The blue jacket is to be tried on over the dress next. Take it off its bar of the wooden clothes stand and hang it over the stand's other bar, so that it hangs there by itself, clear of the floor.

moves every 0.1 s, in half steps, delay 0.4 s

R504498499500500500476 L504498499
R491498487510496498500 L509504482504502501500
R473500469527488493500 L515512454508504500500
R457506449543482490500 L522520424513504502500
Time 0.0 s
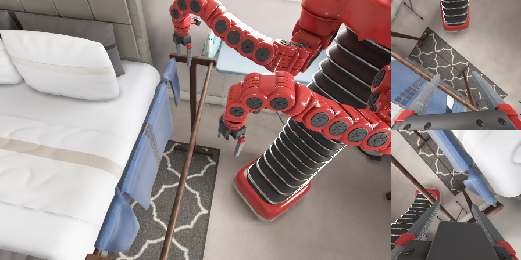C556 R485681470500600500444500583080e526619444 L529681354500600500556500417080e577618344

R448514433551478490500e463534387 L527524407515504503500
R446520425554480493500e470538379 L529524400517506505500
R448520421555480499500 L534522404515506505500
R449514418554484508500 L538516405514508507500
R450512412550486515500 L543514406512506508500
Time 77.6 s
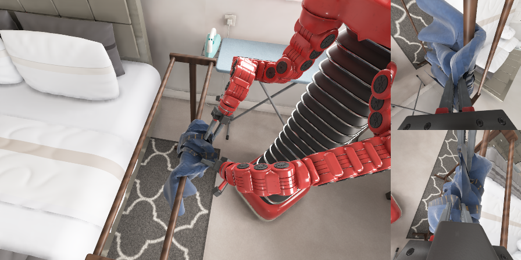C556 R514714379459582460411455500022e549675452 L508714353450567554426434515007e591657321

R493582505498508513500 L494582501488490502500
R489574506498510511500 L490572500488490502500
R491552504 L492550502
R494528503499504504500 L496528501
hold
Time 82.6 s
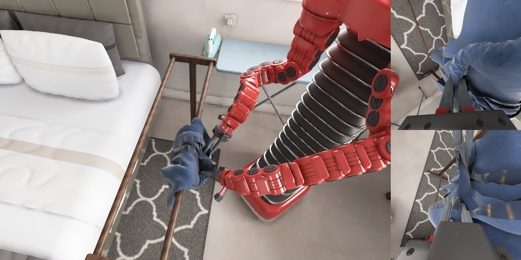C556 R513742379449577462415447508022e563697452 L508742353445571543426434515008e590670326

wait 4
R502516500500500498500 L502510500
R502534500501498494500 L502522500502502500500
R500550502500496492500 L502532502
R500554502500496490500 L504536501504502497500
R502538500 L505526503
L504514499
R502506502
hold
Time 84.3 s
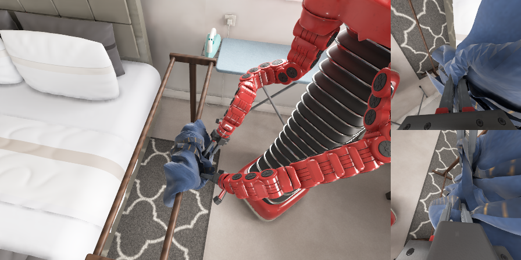C556 R513752379454580462412452506022e563700452 L508748353446571545426434515008e590676326

hold
hold
R500498500
hold
hold
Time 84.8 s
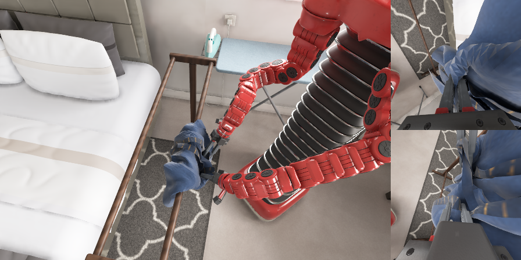C556 R513752379454580462412452506022e563700452 L508748353446571544426434515008e590676326

hold
hold
hold
hold
hold
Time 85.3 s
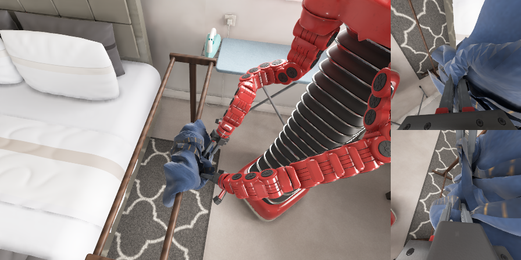C556 R512752379454580462412452506022e563700452 L508748353446571544426434515008e590676326

hold
hold
hold
hold
hold
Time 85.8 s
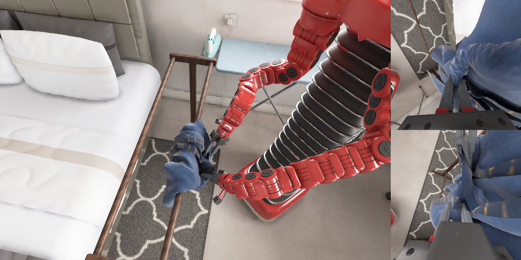C556 R512752379454580462412452506022e563700452 L508748353446571544426434515007e590676326

hold
hold
hold
hold
hold
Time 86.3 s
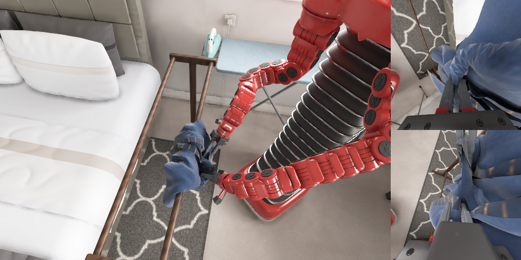C556 R512752379454580462412452506022e563700452 L508748353446571544426435515007e590676326

hold
hold
hold
hold
hold
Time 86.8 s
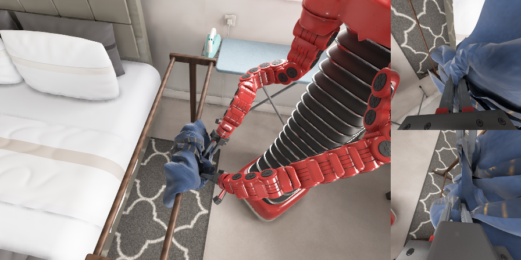C556 R512752379454580462412452506022e563700452 L508748353446571544426435515007e590676326

hold
hold
hold
hold
hold
hold
